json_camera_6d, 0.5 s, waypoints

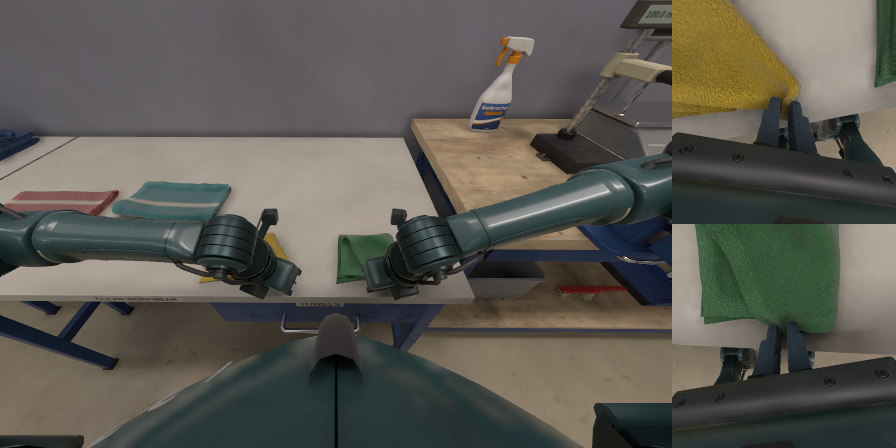R 96 122 464, -8 45 89, 97 -16 17, 9. L -110 121 467, 12 46 88, 92 28 -27, 11. Base. Head 0 46. Camera 1256, 0 -70 -72
{"right": {"position": [0.096, 0.122, 0.464], "rotation": [-0.219, -0.877, 0.428, 0.973, -0.161, 0.167], "gripper": 0.009}, "left": {"position": [-0.110, 0.121, 0.467], "rotation": [0.368, -0.846, 0.387, 0.922, 0.278, -0.271], "gripper": 0.011}, "base": [0.000, 0.000, 0.000], "head": [0.001, 0.798]}

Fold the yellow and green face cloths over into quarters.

{"right": {"position": [0.102, 0.122, 0.467], "rotation": [-0.219, -0.874, 0.434, 0.973, -0.160, 0.168], "gripper": 0.007}, "left": {"position": [-0.117, 0.121, 0.471], "rotation": [0.368, -0.841, 0.396, 0.922, 0.275, -0.273], "gripper": 0.007}, "base": [0.000, 0.000, 0.000], "head": [-0.001, 0.798]}
